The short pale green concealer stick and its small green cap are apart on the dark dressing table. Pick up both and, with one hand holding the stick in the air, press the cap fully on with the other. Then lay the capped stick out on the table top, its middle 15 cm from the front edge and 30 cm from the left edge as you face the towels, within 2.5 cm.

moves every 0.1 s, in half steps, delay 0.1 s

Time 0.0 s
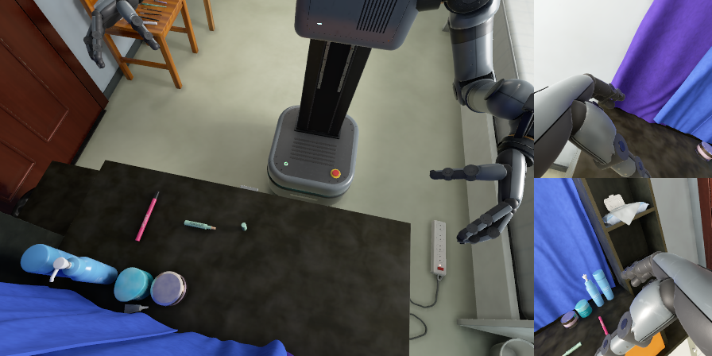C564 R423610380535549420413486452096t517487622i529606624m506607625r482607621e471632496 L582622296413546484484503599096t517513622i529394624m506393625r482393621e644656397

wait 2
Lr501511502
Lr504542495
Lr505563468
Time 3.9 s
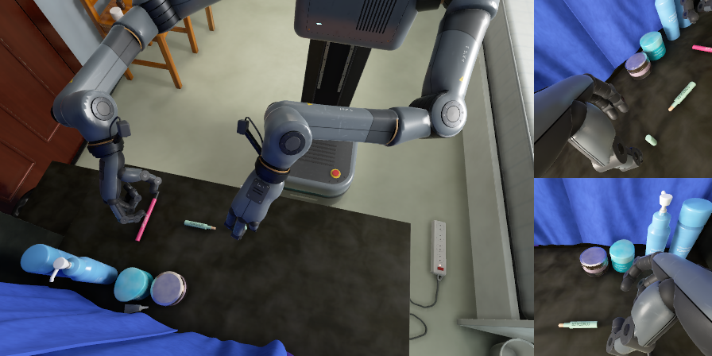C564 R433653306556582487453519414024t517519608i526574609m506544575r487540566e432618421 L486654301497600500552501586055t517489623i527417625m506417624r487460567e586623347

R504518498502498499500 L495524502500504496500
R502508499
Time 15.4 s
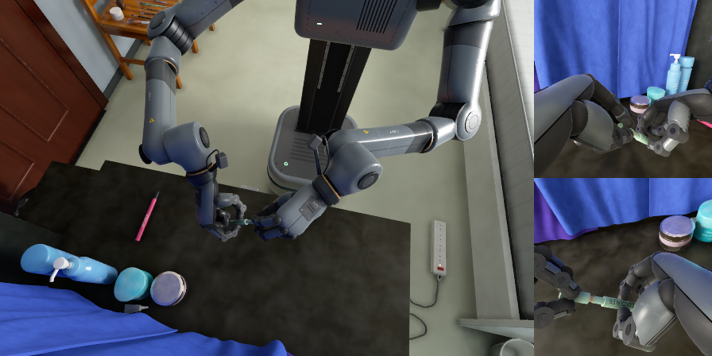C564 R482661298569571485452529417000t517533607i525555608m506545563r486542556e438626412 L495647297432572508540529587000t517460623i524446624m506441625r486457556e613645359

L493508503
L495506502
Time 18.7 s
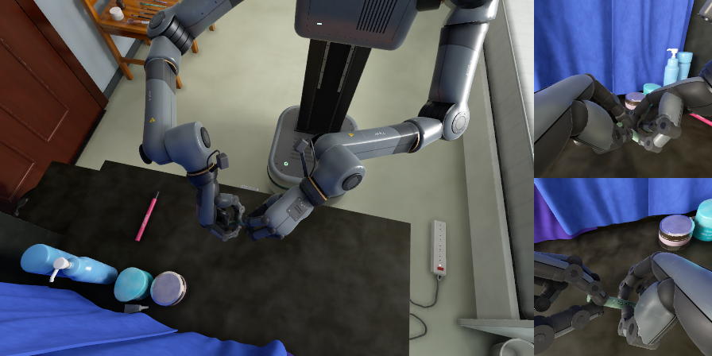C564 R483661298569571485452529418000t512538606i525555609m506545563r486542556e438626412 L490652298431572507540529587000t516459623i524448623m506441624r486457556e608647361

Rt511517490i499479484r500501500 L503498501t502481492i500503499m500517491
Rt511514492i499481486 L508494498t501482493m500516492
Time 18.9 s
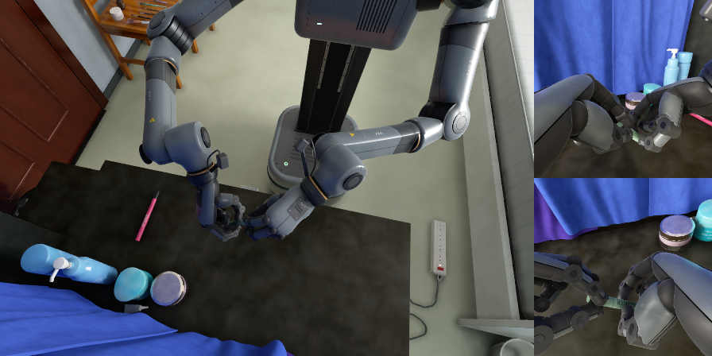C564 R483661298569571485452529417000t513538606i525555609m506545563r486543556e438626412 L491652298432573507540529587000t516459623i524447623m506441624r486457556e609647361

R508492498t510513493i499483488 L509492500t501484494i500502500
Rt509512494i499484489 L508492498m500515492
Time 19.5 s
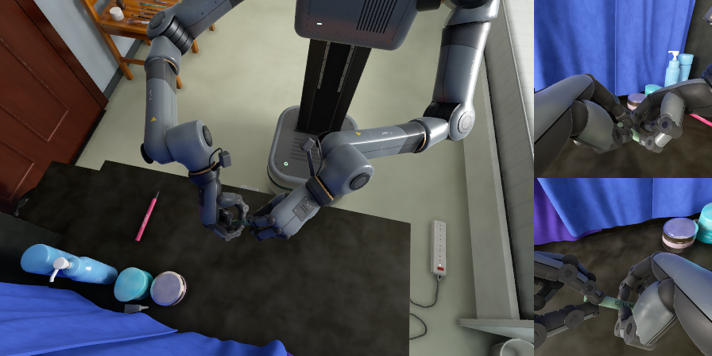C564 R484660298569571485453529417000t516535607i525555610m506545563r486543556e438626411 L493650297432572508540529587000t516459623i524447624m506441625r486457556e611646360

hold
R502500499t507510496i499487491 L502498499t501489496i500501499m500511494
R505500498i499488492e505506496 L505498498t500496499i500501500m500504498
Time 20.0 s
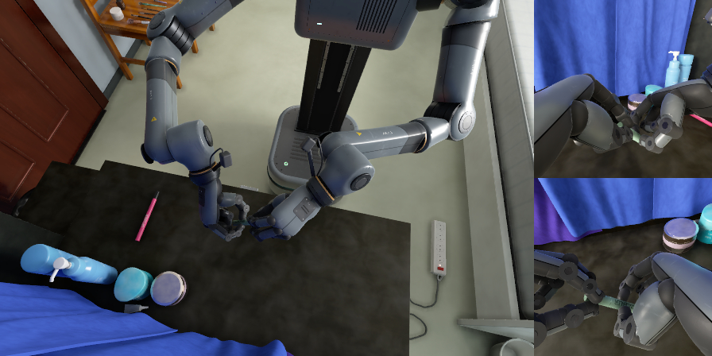C564 R485659297569571485453529417000t516535607i525555610m506545563r486543556e439627411 L494650297432572508540529587000t516460623i524446624m506440625r486457556e611646360

R510498493 L511496495t500502500i500498500m500499500
R511498495i499490493 L511496495t500503500i500497500m500499499
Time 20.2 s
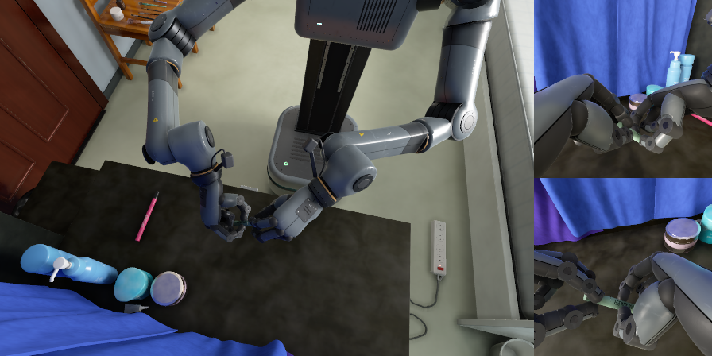C564 R486659297569571485453529417000t516534607i525554610m506545563r486543556e439627410 L495650296431572508540529587002t516461623i524445624m506438625r486457556e612646360

R511498495t505508497 L511496495t500507500i501493500m500496499r500501502
R512496492 L513494494t501513500i501486500m500490499r500502505
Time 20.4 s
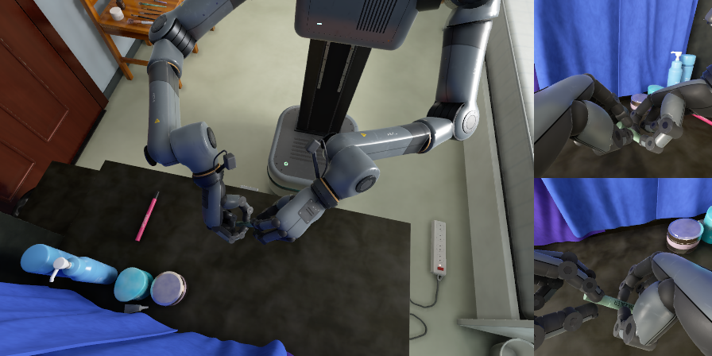C564 R487659296569571485452529417000t516534608i525554610m506545563r486543556e439627409 L496649296432572508540529587006t516463623i524444624m506436625r486457556e613646359

R512496492i499491494 L523486492t501513500i502482500m500487499r500503506
R513500494501500502500 L534478489500498500500t501510500i502483500m500489498r500502507
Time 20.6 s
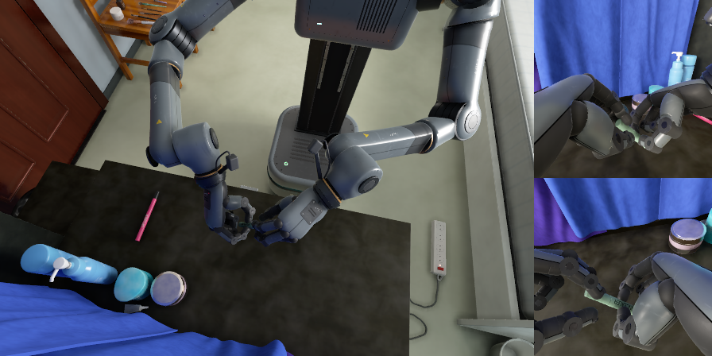C564 R488659295569571485452528417000t517534608i525554610m506545563r486543556e440627408 L497648295431572508540529587021t516470623i525435624m506430625r487458560e615645359

R516500493502500508500 L549470486500496500500t500505500i500495501m500496500r500501505
R520500491503498516500 L563464484500492500500i500502501m500503501
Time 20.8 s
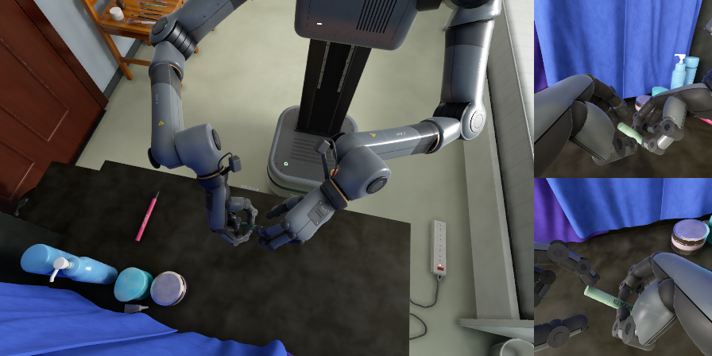C564 R490659295568572485452528417000t517534608i525554610m506545563r486543556e440626406 L502646294431572507539529587036t517476623i526424624m506423623r487460564e619644359

R525500488505498524500 L576466487500488500500m500506501r500500502e554492508
R529504487506498532500 L582474491500486500500i500503500m500505500
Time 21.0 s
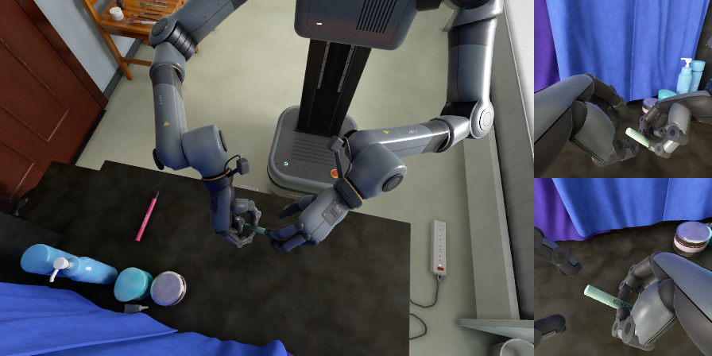C564 R492659293563577487451526417000t517534608i525554610m506545563r486543556e441624402 L509641292431572504536529589035t517477623i526427625m506425625r487460566e624643360

R528506485508496536500 L584482497500484500500m500503500
R528508485508496536500 L584490501500482500500
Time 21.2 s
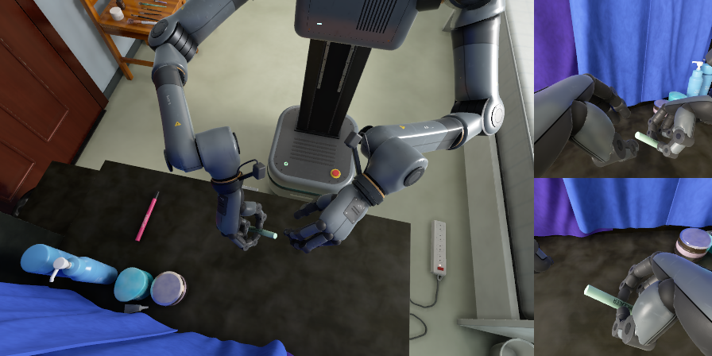C564 R495660292552585489448521417000t517534608i525554610m506545563r486543556e443622396 L519639291431572500531529591033t517478623i526428625m506428624r487460566e631644363

R528508485505498535500 L583496504500482500500
R528510485505498535500 L582500506500482500500
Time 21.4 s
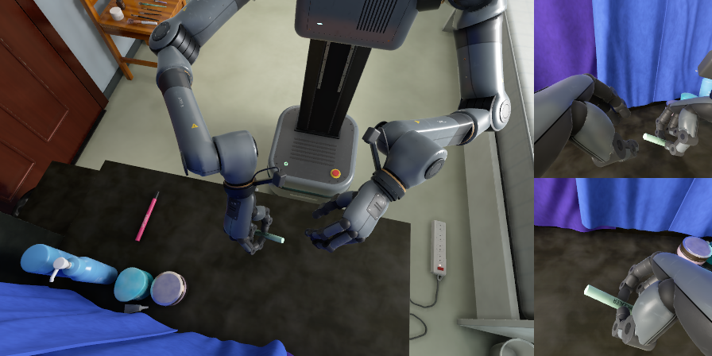C564 R497661290541591492447517417000t517534608i525554610m506545563r486543556e446619391 L528638291431572495524529593032t517478623i526429625m506429625r487460567e636645368

R530514484508496536500 L582502506502482499500
R531520486508496536500 L583502508502484499500
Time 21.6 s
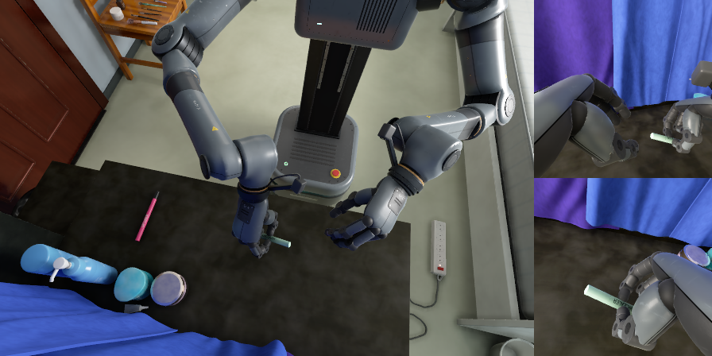C564 R500663289528596495446511417000t517534608i525554610m506545563r486543556e451617385 L538638292431572490517529594032t517478623i526429625m506429625r487460567e641646373

R533532485505496535500 L584504510500484500500
R530540484504498533500 L579506510500486500500
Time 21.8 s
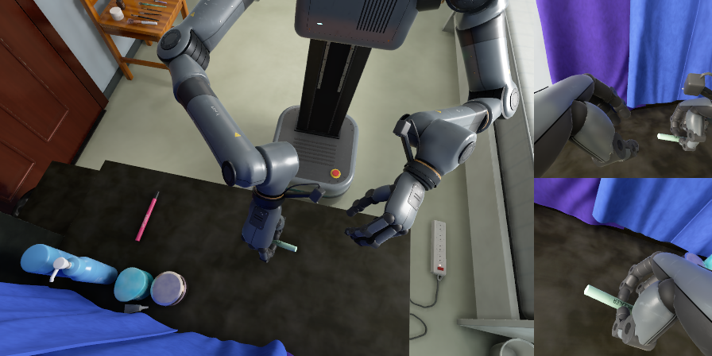C564 R503666287515599498446506416000t517534608i525554610m506545563r486543556e456616380 L547638293432572486511529595032t517478623i526429625m506429625r487460567e647647379

R522540490505498524500 L568506509500488500500e541494545
R511538495503498512500 L554504508500490500500e533492538
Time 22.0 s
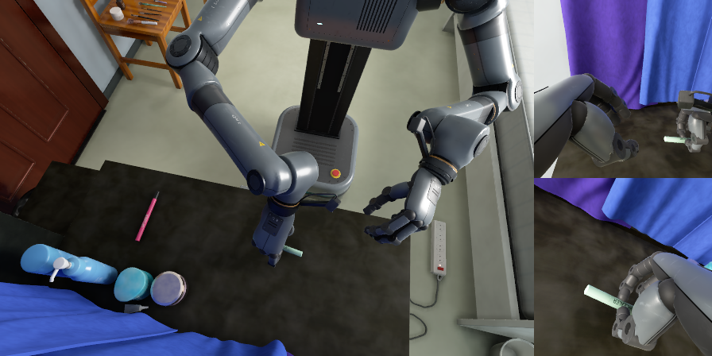C564 R506670285503600500446501416000t517534608i525554610m506545563r486543556e462616376 L556639294433572483506529596032t517478623i526429625m506429625r487460567e651646384

R504532498500500504500 L536504508500494500500
R500522500 L522502505499496498500
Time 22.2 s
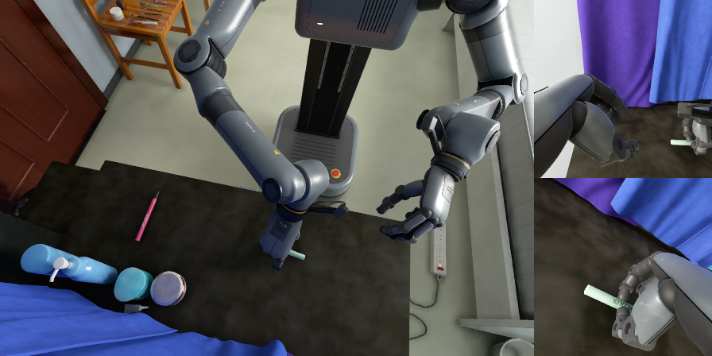C564 R506675285500600501446500416000t517534608i525554610m506545563r486543556e463617375 L561639294434572480503529596032t517478623i526429625m506429625r487460567e654646388

R498516501
R500510500
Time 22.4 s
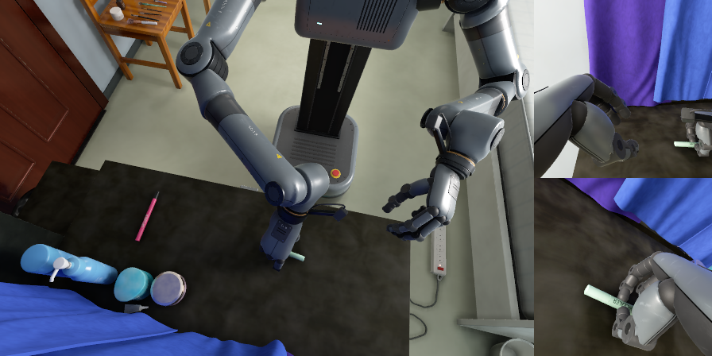C564 R506677285499600500446500416000t517534608i525554610m506545563r486543556e464618375 L563639295434572479502529596032t517478623i526429625m506429625r487460567e655645389

R501506502 L500502500
hold
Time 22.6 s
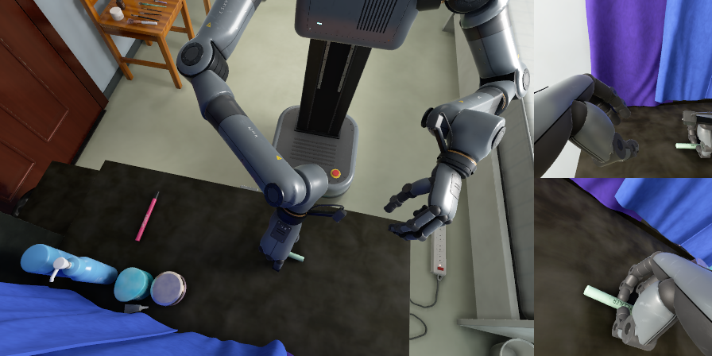C564 R506677285500600500446500416000t517534608i525554609m506545563r486543556e464618375 L563640295434572479502529596032t517478623i526429625m506429625r487460567e654645389

hold
hold
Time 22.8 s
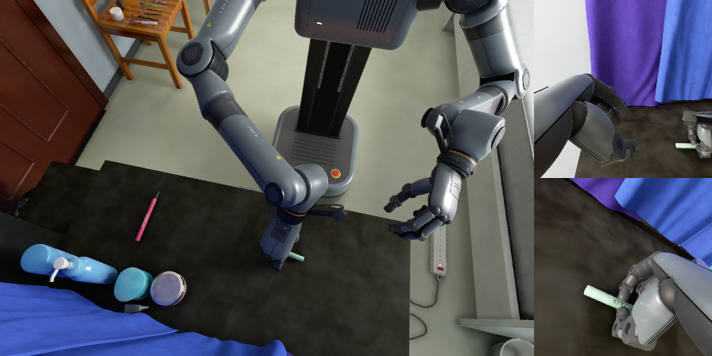C564 R506677285500600500446500416000t517534608i525554609m506545563r486543556e464618375 L563640295434572479502529596032t517478623i526429625m506429625r487460567e655645389

Rt502504499i500495497
Rt500500501i500499500
Rt500499500i500501500
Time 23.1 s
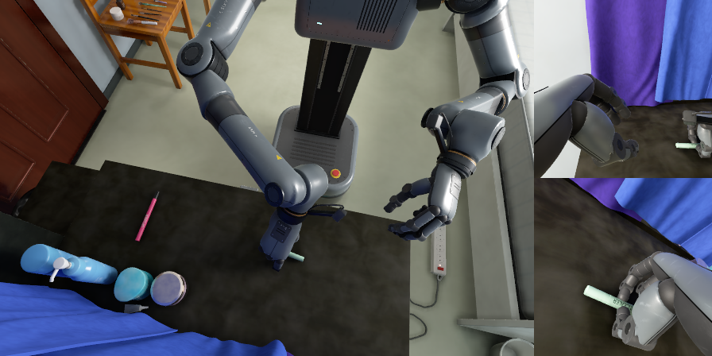C564 R506677285500600500446500416000t517533608i525555609m506545563r486543556e464618375 L563640295434572479502529596032t517478623i526429625m506429625r487460567e655645389

Rt500499500i500502500
Rt500498500i500502500
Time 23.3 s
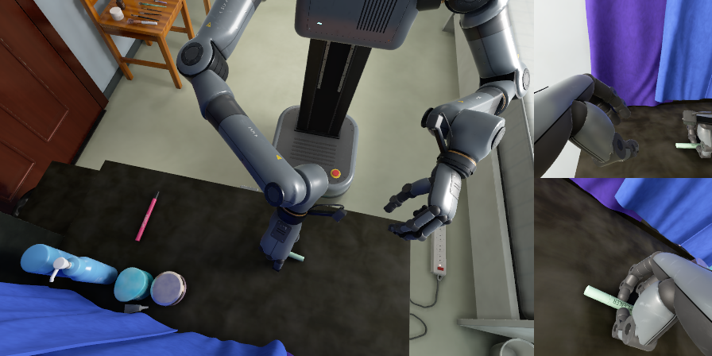C564 R507677285500600500446500416002t517532608i525556610m506545563r486543556e464618375 L563640295434572479502529596032t517478623i526429625m506429625r487460567e655645389

Rt500497500i500503500
Rt501493501i501509500m500499504r500498504
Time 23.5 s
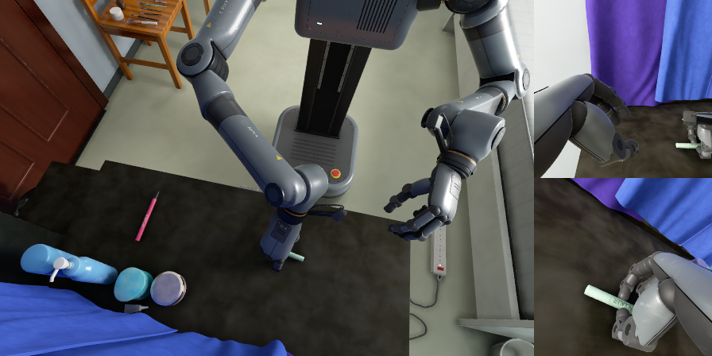C564 R506678285500600500446500416003t517531608i525557609m506545563r486543556e464618375 L563640295434572479502529596032t517478623i526429625m506429625r487460567e655645389

Rt501492501i501510500m500498507r500499505
Rt501493500i501508499m500498508r500499505
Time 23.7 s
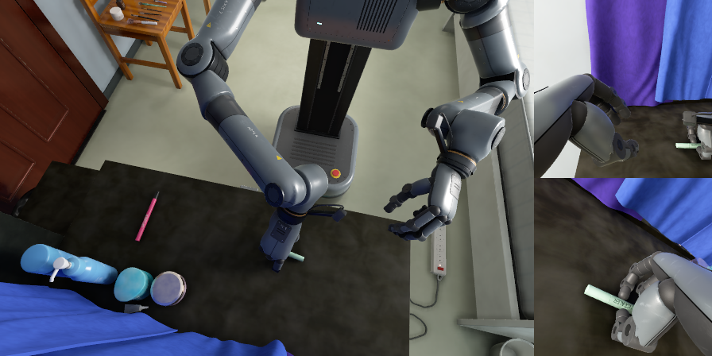C564 R506678285500600500446500416008t517528608i525562609m506544565r487542558e464618375 L563640295434572479502529596032t517478623i526429625m506429625r487460567e655645389

Ri500504499m500500506r500499505
R501492502497500499500t500500499i500500499m500501505r500498506e495506504
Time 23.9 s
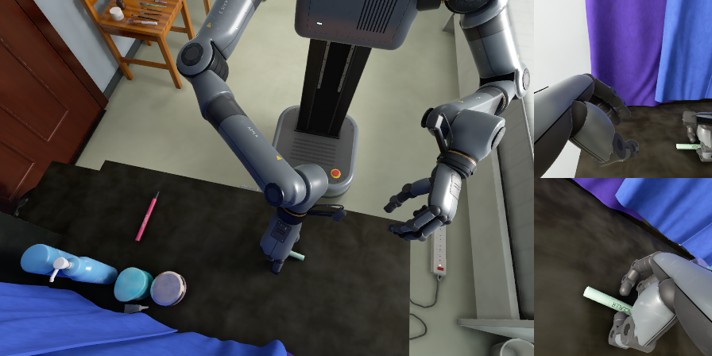C564 R506678285500600500446500416014t518524608i526567609m506543571r487542561e464618375 L563640295434572479502529596032t517478623i526429625m506429625r487460567e655645389

R500474504493500499500t500505499i500495499m500501502r500499503
R498458514485500500500t500508498i499492498m500500498r500500498
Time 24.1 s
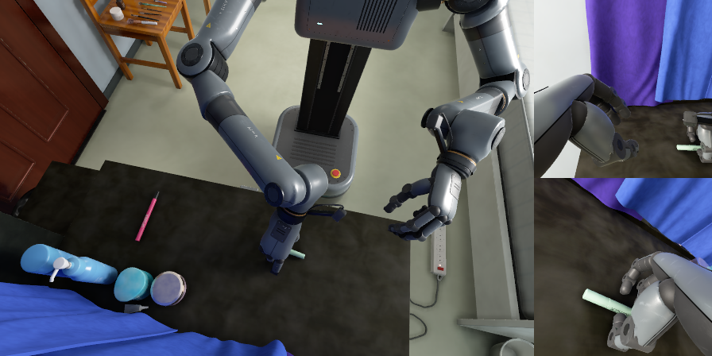C564 R507677285500600499446499416015t518524607i526567608m506544574r487540565e462618376 L563640295434573479502529596032t517478623i526429625m506429625r487460567e655646389

R499446527476500500500t500507498r500500497
R499448536473500499500t499500501i500501502m500500502r500500502
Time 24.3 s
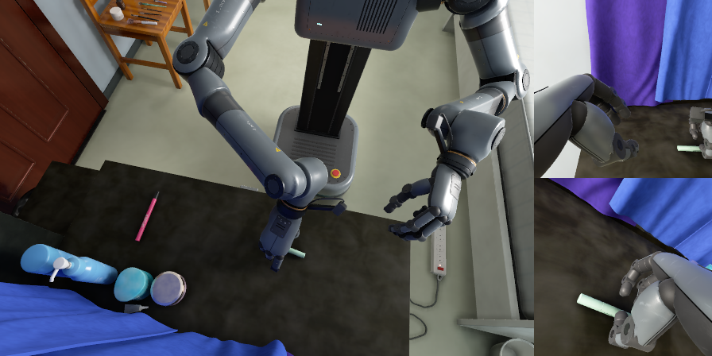C564 R506671287500600491446493416007t518529606i525561607m506544572r487541564e457617379 L563640295434572479502529596032t517478623i526429625m506429625r487460567e655646389

R499454540471500498500i500501501m500500503r500500503
R498462543471500498500i500503502r500500503
